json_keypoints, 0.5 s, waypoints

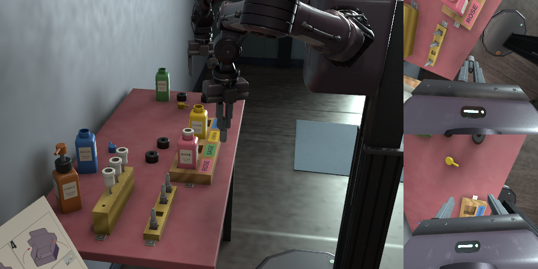R 487 -375 186, 0 1 -100, -96 -28 0, 80. L 350 183 236, 1 1 -100, -90 -43 -1, 11. Base. Camera 256 1294 762, 12 -89 -45, -99 -14 1
{"right": {"points": [486.9, -376.0, 305.5, 534.9, -361.1, 185.6, 438.9, -388.8, 185.4]}, "left": {"points": [349.2, 181.6, 356.5, 336.0, 175.9, 236.3, 363.9, 189.2, 236.6]}, "base": [0.0, 0.0, 0.000]}

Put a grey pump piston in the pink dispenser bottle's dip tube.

{"right": {"points": [492.8, -435.6, 300.4, 542.7, -433.1, 180.4, 442.9, -438.3, 180.4]}, "left": {"points": [332.8, 166.6, 364.2, 321.4, 161.0, 244.2, 345.2, 172.1, 244.3]}, "base": [0.0, -0.1, 0.000]}
